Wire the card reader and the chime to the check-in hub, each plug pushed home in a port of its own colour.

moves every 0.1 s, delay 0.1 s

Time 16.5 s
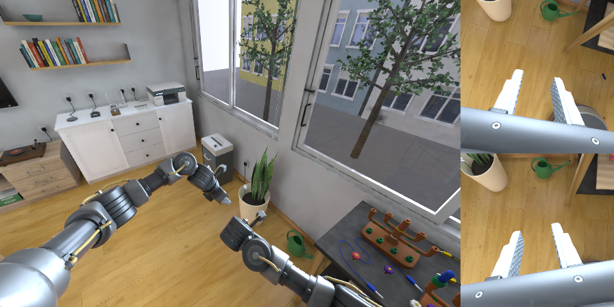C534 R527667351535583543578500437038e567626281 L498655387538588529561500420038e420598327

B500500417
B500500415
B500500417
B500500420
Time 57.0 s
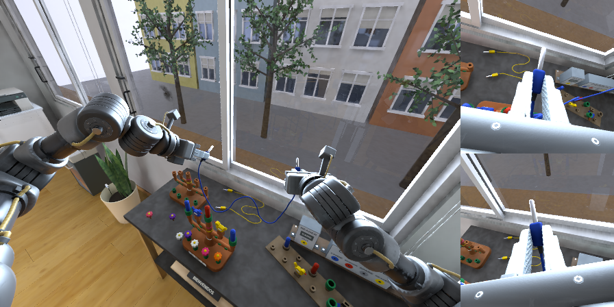C535 R554589356509543590600500490015e607609282 L483585372557563553577481439014e387563324

hold
hold
hold
hold
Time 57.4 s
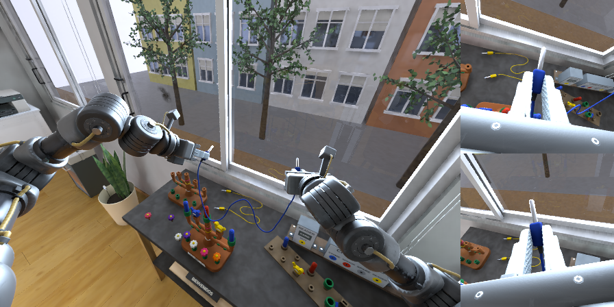C534 R554588357509542590600500490015e608610284 L483584373557562553577481439014e388563327

hold
hold
hold
hold
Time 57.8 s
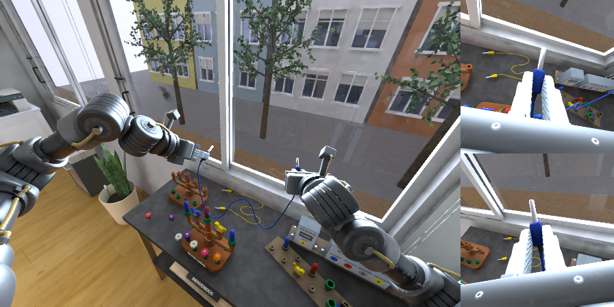C534 R554589357509543590600500490015e608609283 L483585372557562553577481439014e388563325

B500500500
hold
hold
hold
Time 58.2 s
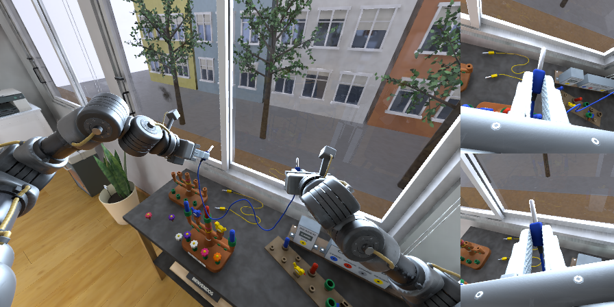C534 R554589357509543590600500490015e608609283 L483585372557562553577481439014e388563325

hold
hold
hold
hold
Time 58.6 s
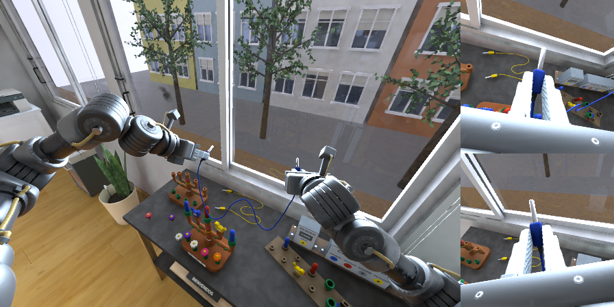C534 R554588357509543590600500490015e608609283 L483585373557562553577481439014e388563326

hold
hold
hold
hold
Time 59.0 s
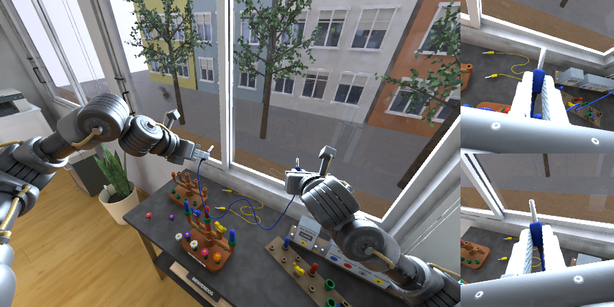C534 R554589357509543590600500490015e608609283 L483585372557562553577481439014e388563325

Re493509497
Re485517494
Re480521492
Re479519493
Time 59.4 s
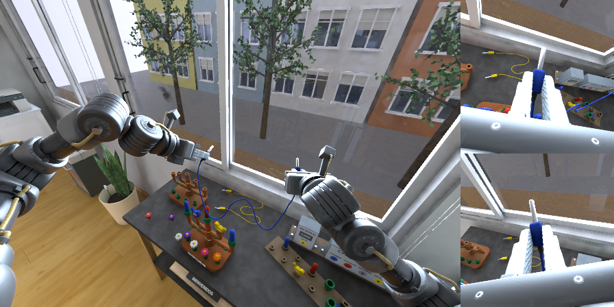C534 R554589357509543590600500490015e605613282 L483585372557562553577481439014e388563325

Re478518494
Re482513495
hold
hold
